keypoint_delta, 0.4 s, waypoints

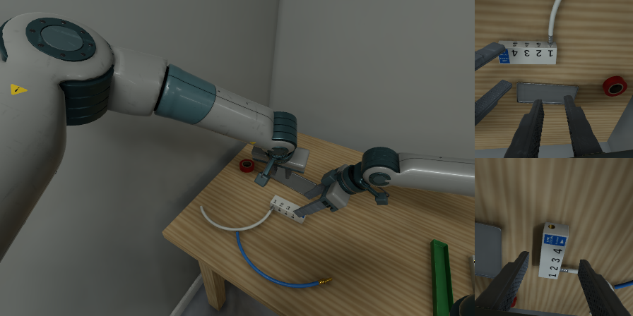R 208 570 438, -42 87 28, -55 0 -83, 70. L 131 479 484, 20 87 46, -92 0 40, 30. Camera 1449, 0 66 75, 100 0 0

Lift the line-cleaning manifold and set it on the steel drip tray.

R489556511 L500500500
